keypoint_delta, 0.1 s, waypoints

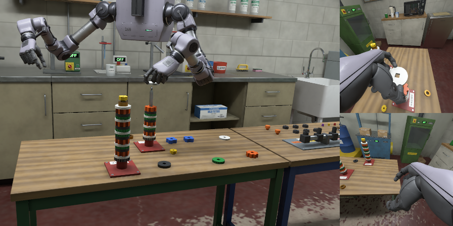R -595 170 1479, 45 89 4, 0 5 -100, 40, tips 15 9 124, 24 84 126, 5 43 74, -11 40 66, -27 38 59. L -60 204 1328, -33 89 31, 61 -5 79, 33, tips 16 -14 111, 24 -79 112, 5 -45 63, -12 -43 55, -28 -40 51. Base. Camera 493, 1 24 97, 100 -6 0

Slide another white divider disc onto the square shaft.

R500500500500501495500500504t500500500i499500500m500500499r500500500l500500500 L495512506490500487509499510t501493499i500507498m500501501r500501501l500501501 B500500500
